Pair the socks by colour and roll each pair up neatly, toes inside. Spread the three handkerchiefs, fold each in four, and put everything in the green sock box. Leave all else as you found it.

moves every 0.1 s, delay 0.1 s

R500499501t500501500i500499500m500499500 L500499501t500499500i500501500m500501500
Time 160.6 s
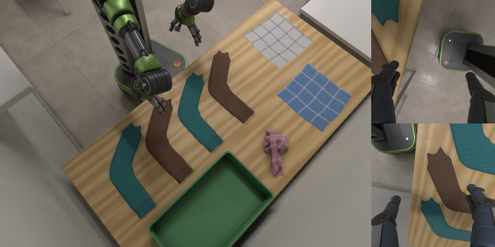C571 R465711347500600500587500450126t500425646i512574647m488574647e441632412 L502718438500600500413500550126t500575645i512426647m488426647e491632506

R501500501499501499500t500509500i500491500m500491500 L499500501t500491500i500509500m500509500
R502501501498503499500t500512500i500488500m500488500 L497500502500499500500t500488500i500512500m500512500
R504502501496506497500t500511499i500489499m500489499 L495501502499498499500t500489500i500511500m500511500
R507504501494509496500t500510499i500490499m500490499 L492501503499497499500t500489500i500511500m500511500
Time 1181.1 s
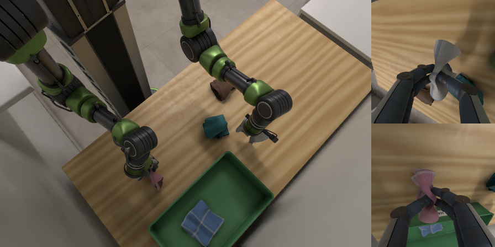C571 R471711280520598505565483574000t500492644i512504647m488504646e402668341 L571703321533590528432544441000t500511644i512497646m488497647e514665383

R513465486497502496500
R514466485497502496500
R515468484497501496500
R517473483498501496500
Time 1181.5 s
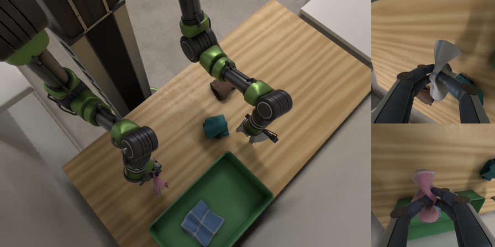C571 R476699275525597502565482573000t500492644i512504647m488504646e408670337 L571703321533590528432544441000t500511644i512497646m488497647e514665383

R518478482498501496500
R520485480499502497500
R521490479
R523494477500501501500
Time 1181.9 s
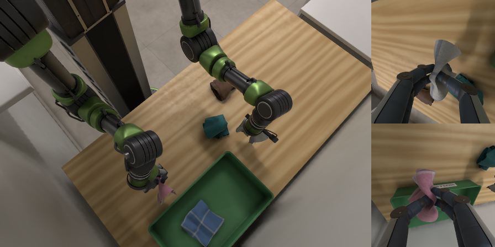C571 R482692268529596499566481573000t500492644i512504647m488504646e416671331 L571703321533590528432544441000t500511644i512497646m488497647e514665383

R524495476501501501500
R525496474501501502500
R526496473501501501500
R527497473501501501500
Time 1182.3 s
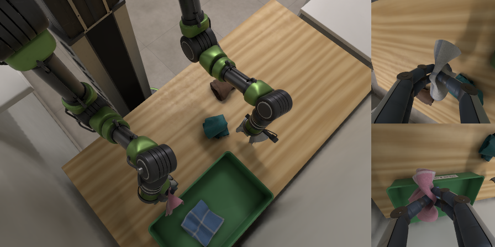C571 R491691259527596500567481572000t500492644i512504647m488504646e426671323 L571703321533590528432544441000t500511644i512497646m488497647e514665383

R527498474501501501500
R526499474502501502500
R526499475502501503500
R526500475503501504500
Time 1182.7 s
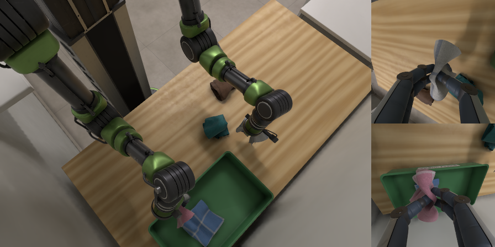C571 R501691249525597503568481571000t500492644i512504647m488504646e439668311 L571703321533590528432544441000t500511644i512497646m488497647e514665383

R526500475503501504500
R526501475503501504500
R526502476503500504500
R525503477503500504500
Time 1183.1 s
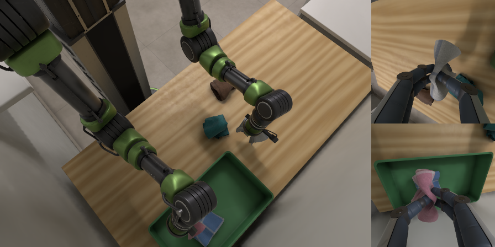C571 R509691241520598506570481569000t500492644i512504647m488504646e447664304 L571703321533590528432544441000t500511644i512497646m488497647e514665383

R523503479502500504500
R519502482502501503500
R515502487501500502500
R508501493
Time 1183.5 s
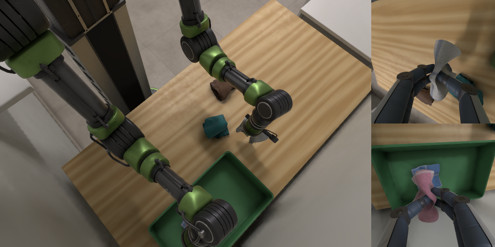C571 R517693233516598509571482568000t500492644i512504647m488504646e458657295 L571703321533590528432544441000t500511644i512497646m488497647e514665383

R503500497
hold
hold
hold
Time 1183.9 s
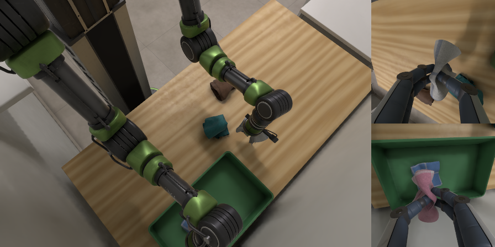C571 R518693232515598509571483569000t500492644i512504647m488504646e459657294 L571703321533590528432544441000t500511644i512497646m488497647e514665383

hold
hold
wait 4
R497500499500500501500
R494501496
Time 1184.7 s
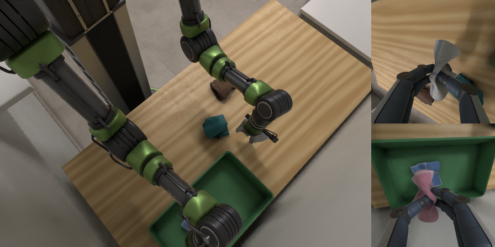C571 R518693232515598509571483569000t500492644i512504647m488504646e459657294 L571703321533590528432544441000t500511644i512497646m488497647e514665383

R491503493499500501500
R489505491499500501500
R487507490498500502500
R487508489
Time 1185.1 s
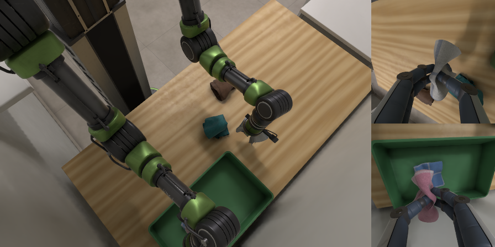C571 R515694229514599509571484569000t500492644i512504647m488504646e458657293 L571703321533590528432543441000t500511644i512497646m488497647e514665383

R488510490498499502500
R490510492498499502500
R492511494498499502500
R493511496498500502500
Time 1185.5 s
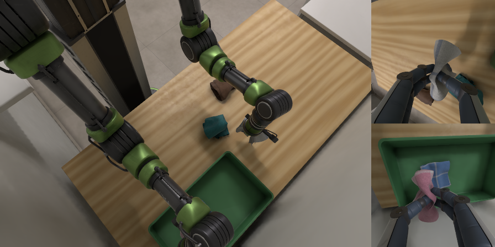C571 R511698226511599507571487570000t500492644i512504647m488504646e456657293 L571703321533590528432544441000t500511644i512497646m488497647e514665383

R495513498498500502500
R497514499498500502500
R499515500497499502500
R500515501497500502500
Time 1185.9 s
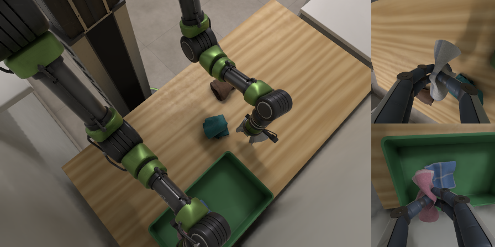C571 R510702225509599505571490570000t500492644i512504647m488504646e456658294 L571703321533590528432544441000t500511644i512497646m488497647e514665383

R502513504497500502500
R505510506498500502500
R508507510498500502500
R512505512
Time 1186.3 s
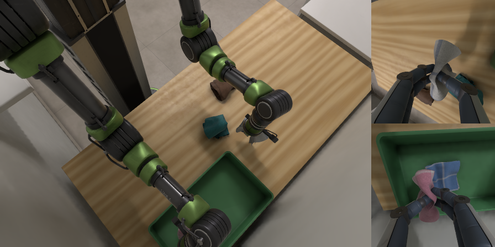C571 R511707225506600502571494571000t500492644i512504647m488504646e456658295 L571703321533590528432544441000t500511644i512497646m488497647e514665383

R513505513498500501500
R512506513498500501500
R511507512498500502500
R510509512
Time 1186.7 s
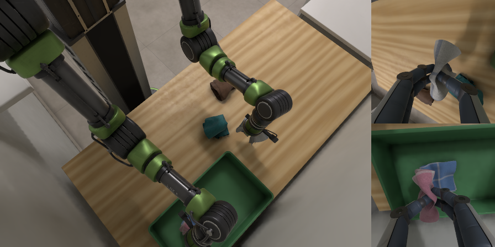C571 R515709229505600500571497571000t500492644i512504647m488504646e458658297 L571703321533590528432544441000t500511644i512497646m488497647e514665383

R509510511499500502500
R509511510499500501500
R508511509
R508511509499500500500
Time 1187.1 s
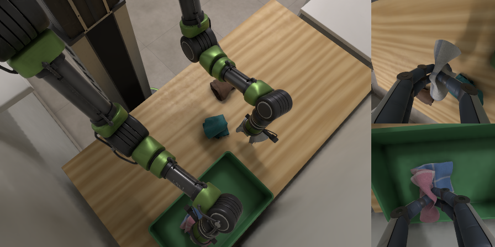C571 R519713233503600498571499571000t500492644i512504647m488504646e460657298 L571703321533590528432544441000t500511644i512497646m488497647e514665383

R507512508
R506513508
R506513507
R505512506
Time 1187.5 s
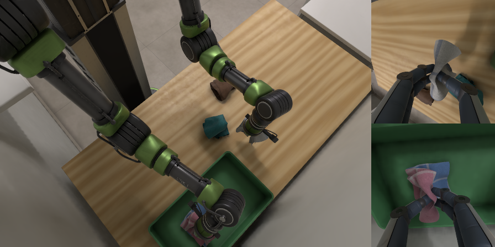C571 R521717235502600498571500571000t500492644i512504647m488504646e461657299 L571703321533590528432543441000t500511644i512497646m488497647e514665383

R504510505
R502508504
hold
hold
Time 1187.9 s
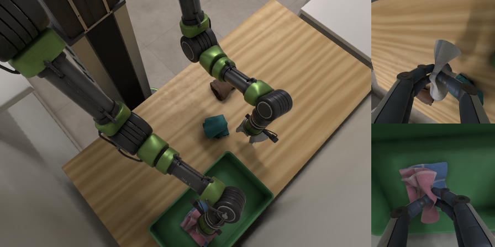C571 R523721237502600498571500571000t500492644i512504647m488504646e463657299 L571703321533590528432543441000t500511644i512497646m488497647e514665383

hold
hold
R499501501
R499503500499500501500
R499506500
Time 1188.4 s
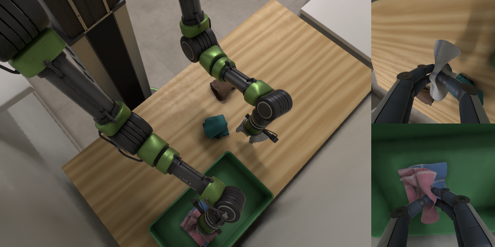C571 R523722237502600498571500571000t500492644i512504647m488504646e463657299 L571703321533590528432543441000t500511644i512497646m488497647e514665383

R500508500498499501500
R499510500498499501500
R499511500
R498510500498500502500
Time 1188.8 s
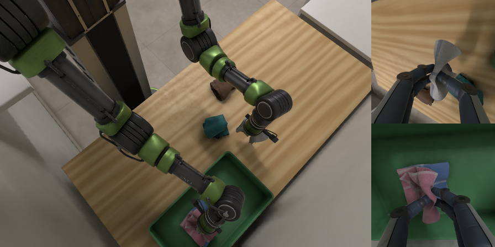C571 R523726236501600496570502571000t500492644i512504647m488504646e463656299 L571703321533590528432543441000t500511644i512497646m488497647e514665383

R498511500
R498511500498500502500
R498511500
R499510500498500501500
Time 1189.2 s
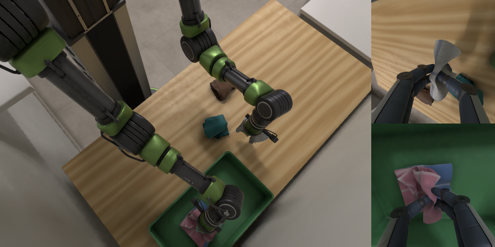C571 R522729236499600494570505571000t500492644i512504647m488504646e464655298 L571703321533590528432543441000t500511644i512497646m488497647e514665383

R498509499
R498508500499500501500
R498506500
hold
